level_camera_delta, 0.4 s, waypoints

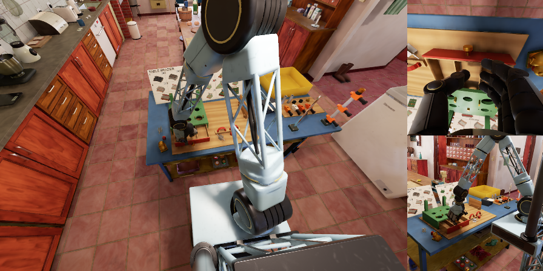R -107 749 522, 5 95 30, -98 11 -17, 21, tips 0 -24 176, 30 21 178, 0 21 178, -30 21 178. Base. Camera 860, 0 82 57, 100 0 0

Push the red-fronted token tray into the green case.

R529526439500500500501t500499500i500500500m500500500r500500500 B500500500
